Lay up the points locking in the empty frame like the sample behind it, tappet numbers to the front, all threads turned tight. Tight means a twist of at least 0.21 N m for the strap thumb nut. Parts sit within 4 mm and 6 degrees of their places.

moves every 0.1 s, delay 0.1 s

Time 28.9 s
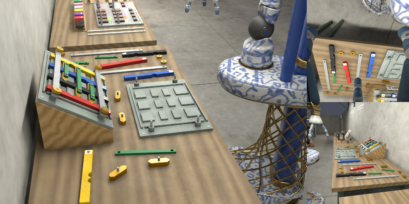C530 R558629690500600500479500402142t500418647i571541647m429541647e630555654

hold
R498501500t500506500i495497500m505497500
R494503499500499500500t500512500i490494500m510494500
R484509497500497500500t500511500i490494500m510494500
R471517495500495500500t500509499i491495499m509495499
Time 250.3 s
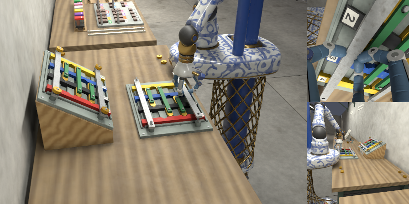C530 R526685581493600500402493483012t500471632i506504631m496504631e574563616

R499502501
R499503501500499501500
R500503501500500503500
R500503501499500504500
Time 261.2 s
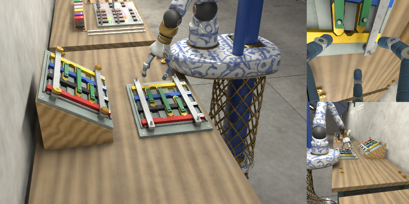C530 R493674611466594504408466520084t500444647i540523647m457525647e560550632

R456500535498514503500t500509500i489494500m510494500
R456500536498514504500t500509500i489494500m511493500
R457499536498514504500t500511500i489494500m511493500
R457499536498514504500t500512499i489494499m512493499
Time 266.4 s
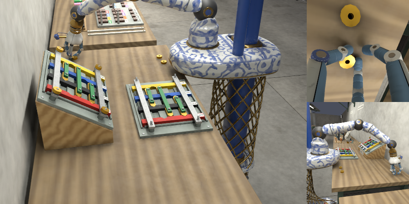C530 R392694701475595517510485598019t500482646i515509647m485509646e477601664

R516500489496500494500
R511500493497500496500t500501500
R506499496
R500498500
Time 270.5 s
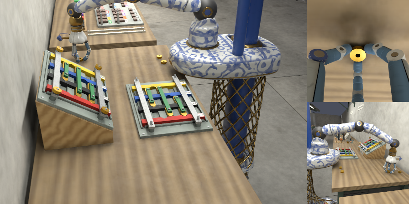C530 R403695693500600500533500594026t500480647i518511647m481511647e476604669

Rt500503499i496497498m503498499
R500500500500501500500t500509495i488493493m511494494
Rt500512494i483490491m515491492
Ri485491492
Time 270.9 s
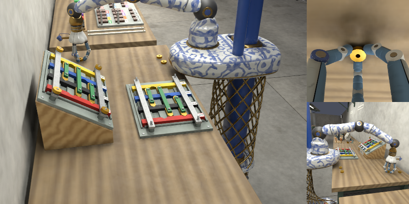C530 R403695693500600500534500594023t500481646i516509646m482510646e476604669

hold
Ri486492493
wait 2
R501496500
R501490500500499500500
R504478496500495500500
R510466490500489500500
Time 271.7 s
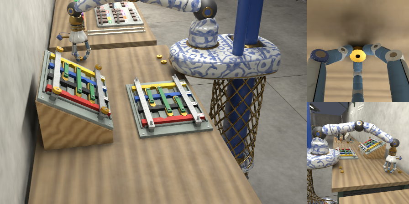C530 R403693693500600500533500594023t500481646i516509646m482510646e476602669

R520459480500477501500
R530460471500466501500t500512494i484492491m516491491
R536471463500458500500t500514493i482491490m518490489
R538483460500454499500t500515493i480489489m520489488
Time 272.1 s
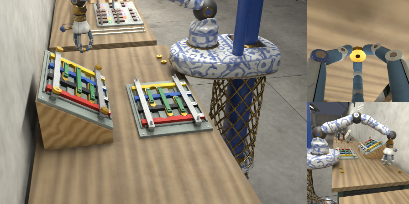C530 R411677686499600500502500600023t500481646i516509646m482510646e484584662

R538492458500453499500
R538497458500453500500
R537499457501453500500i480490489
R536500457501453499500
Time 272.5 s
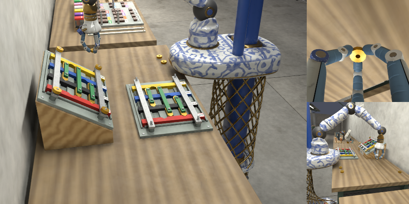C530 R429673666499600500431499573022t500482646i516509646m482510646e500565655

R535500456500453499500
R534499456500453499500
R533499456500454500500
R532500456500454500500
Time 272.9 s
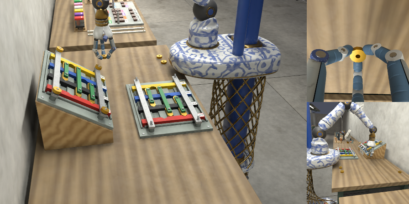C530 R444673646499600501400499510022t500482646i516509646m482510646e509558653

R531500456500454499500
R530499455500454499500
R529499454499454500500
R528499453499453500500
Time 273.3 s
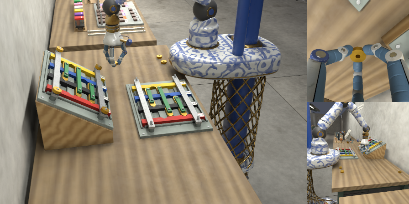C530 R457673626499600501418500443022t500482646i516509646m482510646e514555650

R527500453500453499500
R526500453500454500500
R525500452500454500500e503504485
R524499452500454500500e501506483
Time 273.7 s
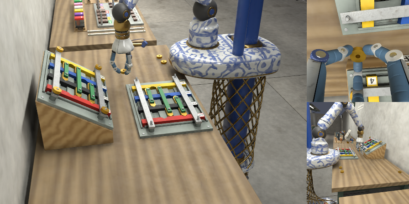C530 R469673606499600500474500403022t500482646i516509646m482510646e516557644

R523499451499454500500
R522500451499454500500
R522499451500454500500
R521499449500454500500
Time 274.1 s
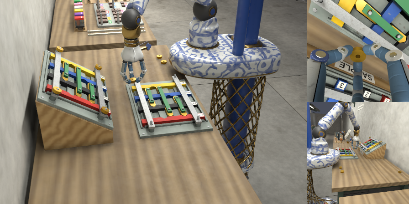C530 R479673584499600500543501409022t500482646i516509646m482510646e514561637

R520499449499454500500
R519500449499454500500i480491489m520488488
R518500448499454500500
R517499448499454500500
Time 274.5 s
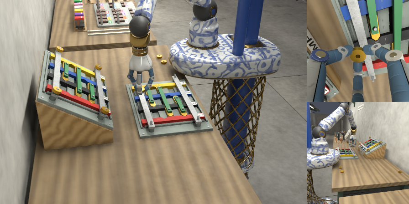C530 R487673562500600501591501458022t500482646i516510646m482510646e511571626

R516499447499454500500
R515500448499454500500
R512505453499459500500
R510508460499466500500
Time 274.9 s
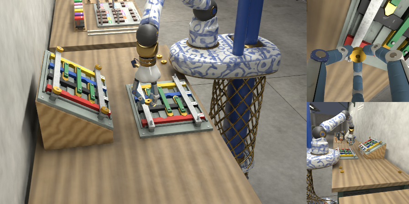C530 R493673541500600501598500518022t500482646i516510646m482510646e511583616

R507509474499477500500
R503507487499488500500
R501503495
R500501499499499500500
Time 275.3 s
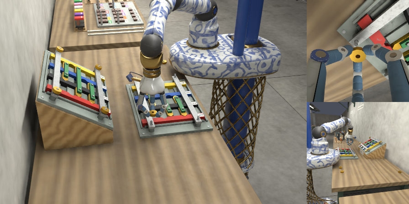C530 R496677529500600501585499553022t500482646i516510646m482510646e514596606

Rt500510496i486494494m515492493
hold
hold
R499502500m515492492
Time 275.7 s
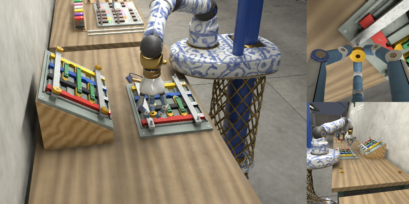C530 R496677529500600500585500553023t500481646i516510647m482510646e514596606

R498504501500500501500
R497505501
R498504501
R498504501
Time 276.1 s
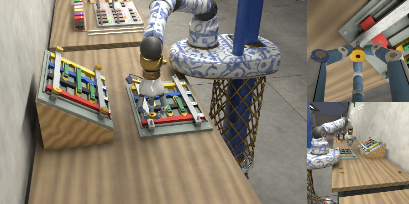C530 R496679529499600500585500553023t500482646i516510647m482510646e513597606

R498505501500500501500
R499505501
R500505500
R499505500
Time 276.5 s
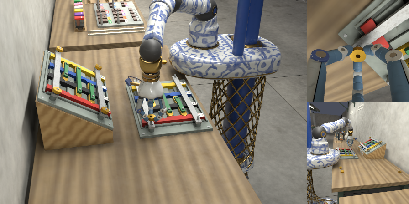C530 R495681529499600500585501553023t500482646i516510647m482510646e513598606

R499505500
R499505501
R500505501
R500505500
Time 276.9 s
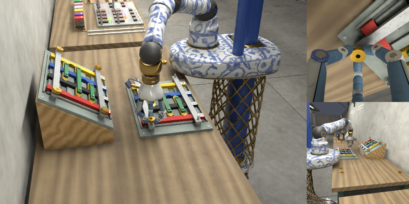C530 R495683529499600500585501553023t500482646i516510647m482510646e513598606

R500504500
R500503500
Rt500510495i485492492m516492491
Rt500512494i483491491m518490490
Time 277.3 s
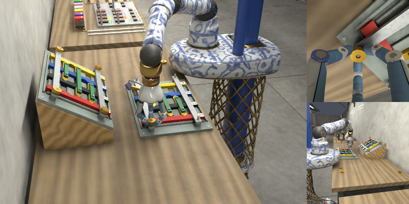C530 R495685529498600500585501553022t500482646i516510646m482511646e513599605

R500500500t500514493i481489489m520489488
Rt500513494
hold
Rm520489489
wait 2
R500500501500525500500t500509496i486493493m516492493
R500500501500550500500
R501500501500559500500t500510495i485493492m516491491
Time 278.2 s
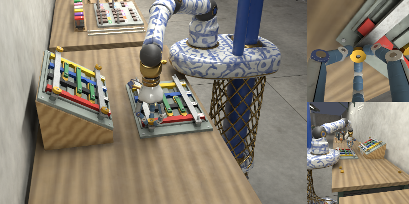C530 R495685529498600500595501530023t500482646i516510646m482511646e513599605

R502500501500559500500t500512495i482492491m518489490
R502500501499560500500t500513494i480491490m520488489
R503500501499560500500t500514493i479490489m521488488
R503500500500560499500i480491489
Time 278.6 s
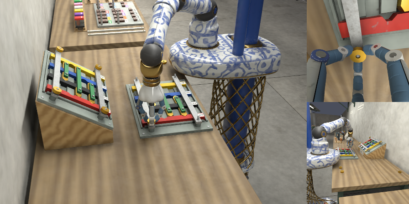C530 R495685530498600500577501436022t500482646i515509646m482510646e518595604

R503501499500560499500m521489488
R503501499500559500500
R503501499500559500500
R503501498500560499500
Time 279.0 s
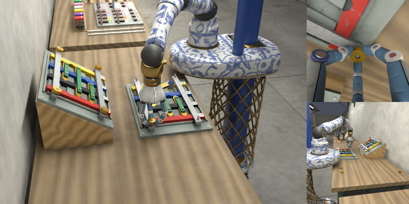C530 R496685529498600500498500400022t500482646i515510646m481510646e522594602

R503501498500560499500
R503501498500560500500
R502501498500559500500
R502501497499559500500
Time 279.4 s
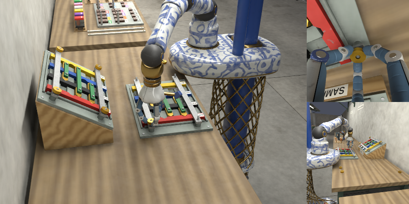C530 R496685529498600501428499431022t500483645i515510646m481511646e525595600

R502501497499560500500
R502501498500560499500
R501501498500560499500
R501502498500559500500
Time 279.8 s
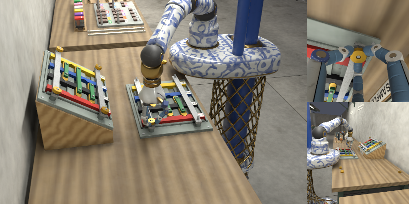C530 R495685529499600501403499525022t500483645i515511646m481511646e529596598

R501502498500559500500t499509496i486492493m517491492
R501502499500560500500t500503499i495497498m506497498
R500502499500556500500t500499500i499500500m499499500
R501502499499535500500t500498500i500500499m498500500
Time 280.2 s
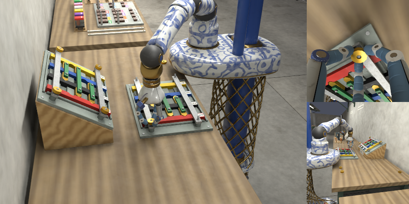C530 R495685528498600501456499590024t500483645i517511647m481513646e532597597

Rt500498500i500501499m498499500
Rt500497500i500501499m498500500
Rt500494501i504503500m495502500
Rt500493501i505503500m494502500
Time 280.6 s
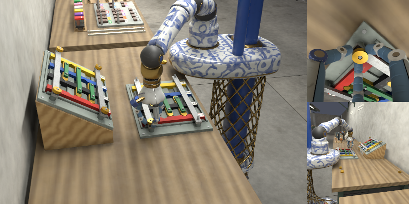C530 R495685528498600500466500594031t500479646i520513647m478514647e533597596

Rt500494501i506502500m497501500
Ri503500500m500499500
R499499501500483500500t500498500
R500499501500458500500i499499500
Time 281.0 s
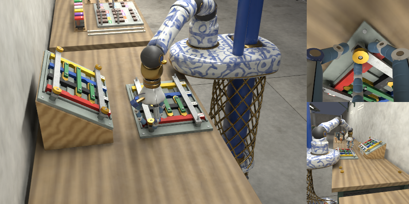C530 R495685528498600500457499590040t500473647i525514647m475514647e532597597

R500499501500444500500
R500499501500441500500
R500499501500440500500
R499499501500440500500
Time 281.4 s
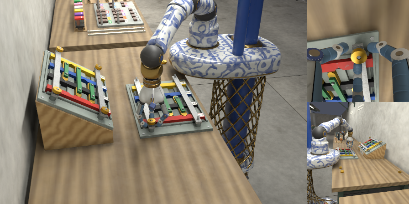C530 R495685528498600500403499526039t500472646i524514647m476514646e529595598

R500499501500441500500
R500500501500441500500
R500500501500440500500
R499499501500440500500
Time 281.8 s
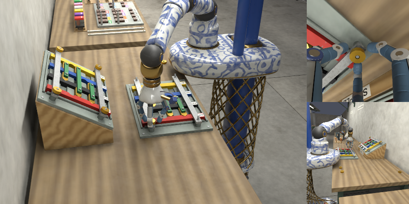C530 R495685529499600500420499441039t500472646i524514647m476514646e525595600

R500499500500441500500
R500499500500441500500
R500500501500440501500
R500500501500440501500
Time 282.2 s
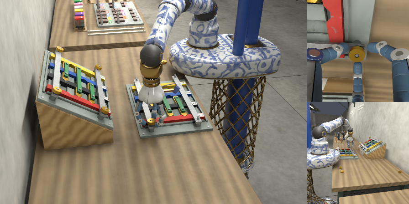C530 R495685529499600500496500400039t500472646i524514647m476514646e521595602

R500499500501441500500
R500500500501441500500
R500500500500440500500
R500500501500440500500
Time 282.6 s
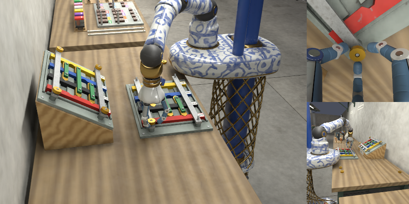C530 R495685529499600500568501426039t500472646i524514647m476514646e519597603

R500500501500440500500
R500500500500440500500t500501500i499500500m501500500
R500500500500441500500t500505500i496498500m504498500
R500500500500442500500
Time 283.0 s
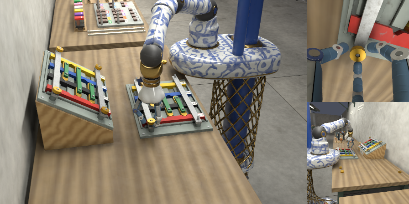C530 R496685529499600500600501507038t500473646i523514647m476514646e515598604

R500500500500458500500t500505500i496497500m504498500
R500500500500482500500t500505500i496497500m504498500
Rt500505500i496498500m504498500
R500500500500500500500t500499500i498499500m504497500
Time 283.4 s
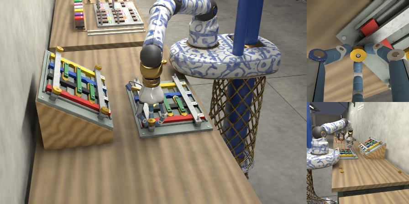C530 R495685529499600500585501553027t500479647i519511647m482511647e513599605

Ri500500499m504497500
R501500500500501500500t500505498i494496497m504497498
R501500500500518500500t500512496i487493494m511494494
R501500500500542500500t500512496i486493494m511494494
R501500500500556500500t500513495i484492493m513492493
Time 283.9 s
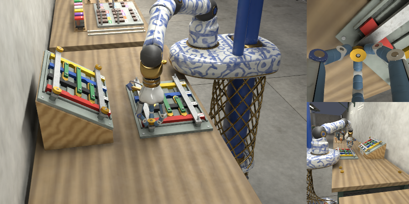C530 R496685529499600500593501536024t500480647i518510646m484510646e515599604

R501500501500559500500t500514494i482492492m514491492
R501500501500560500500t500516493i481491490m516490490
R501500500500560500500t500517492i479490489m519489489
R501499500500560500500
